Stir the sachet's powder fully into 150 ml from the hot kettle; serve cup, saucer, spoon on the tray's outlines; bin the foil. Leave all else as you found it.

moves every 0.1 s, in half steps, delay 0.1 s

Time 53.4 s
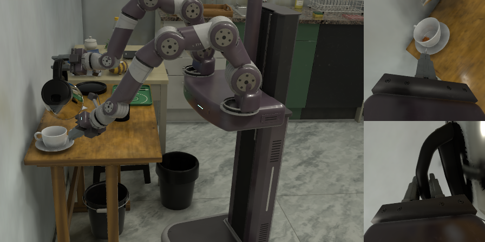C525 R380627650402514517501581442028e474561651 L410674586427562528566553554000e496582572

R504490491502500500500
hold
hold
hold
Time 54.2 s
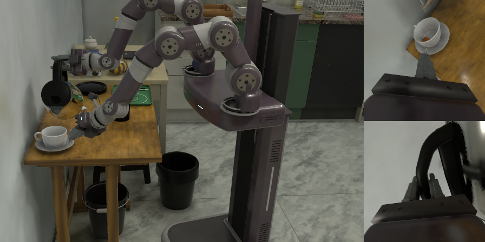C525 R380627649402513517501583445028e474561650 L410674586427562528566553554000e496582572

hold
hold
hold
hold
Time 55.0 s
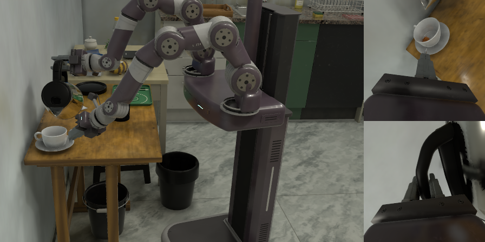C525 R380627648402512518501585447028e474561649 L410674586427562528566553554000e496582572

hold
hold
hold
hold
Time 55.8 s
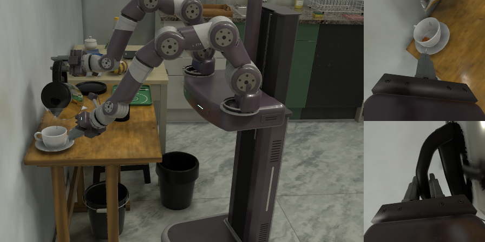C525 R380627647402512518501585448028e474562648 L410674586427562528566553554000e496582572

R504492499500500500500
hold
hold
R503492494500500500500
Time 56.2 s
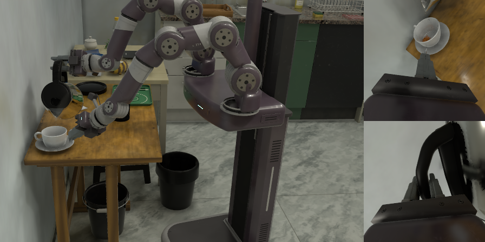C525 R380627647402512518501586449028e474562648 L410674586427562528566553554000e496582572

R503492492502500500500
R504492491504498501500
R504492491504498501500
hold
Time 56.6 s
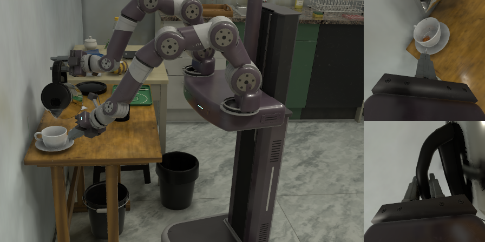C525 R380627646402511518501587451028e473562648 L410674586427562528566553554000e496582572

R505492497
hold
hold
hold
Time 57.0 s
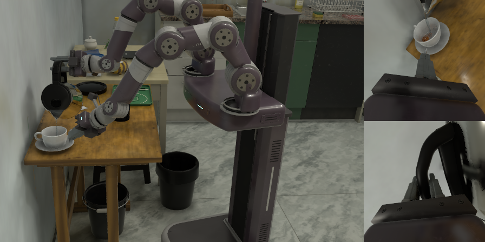C525 R380627645402511518501588452028e473562647 L410674586427562528566553554000e496582572

hold
hold
hold
hold
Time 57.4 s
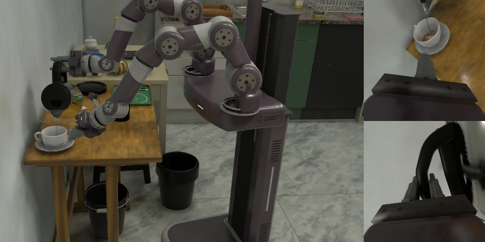C525 R380627645402511518501588452028e473562647 L410674586427562528566553554000e496582572

hold
hold
hold
R505492497502500500500
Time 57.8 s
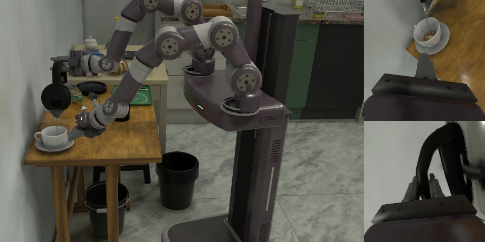C525 R380627645402511518501588452028e473562647 L410674586427562528566553554000e496582572

R503492492504500501500
hold
hold
hold
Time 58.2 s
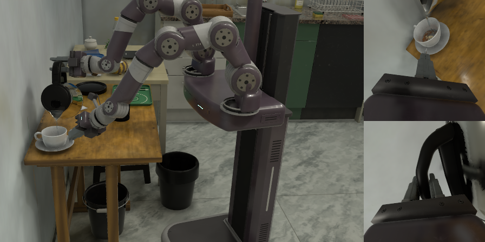C525 R380627644402510518501589454028e473562647 L410674586427562528566553554000e496582572

hold
R504494499
hold
hold
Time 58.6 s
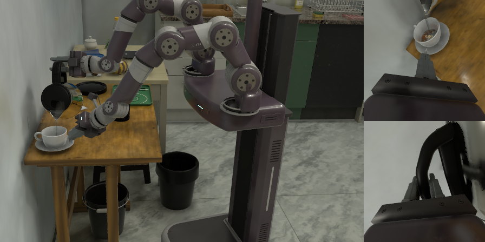C525 R380627644402510518501589454028e473563647 L410674586427562528566553554000e496582572

hold
hold
hold
hold
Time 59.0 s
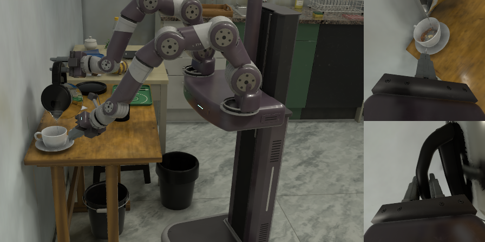C525 R380627644402510518501589454028e473562647 L410674586427562528566553554000e496582572

R505492497500500500500
R505492497502500500500
hold
hold
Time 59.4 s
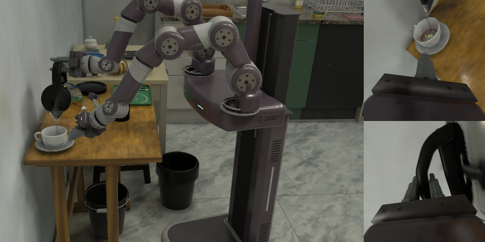C525 R380627644402510518501589455028e473563646 L410674586427562528566553554000e496582572

hold
hold
hold
hold
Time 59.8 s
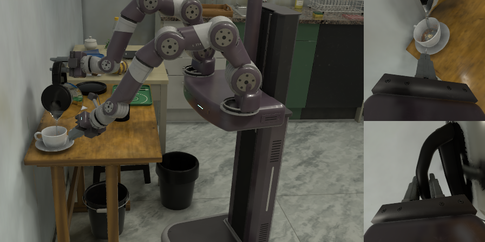C525 R380627644402510518501589455028e473563646 L410674586427562528566553554000e496582572

hold
hold
hold
hold
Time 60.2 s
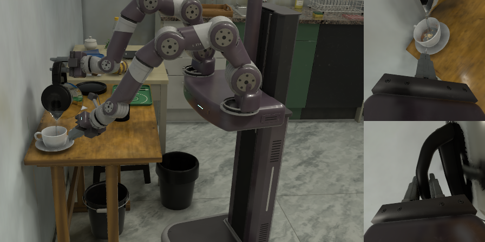C525 R380627644402510518501589455028e473563646 L410674586427562528566553554000e496582572

hold
R505494497
R505492497500500500500
hold
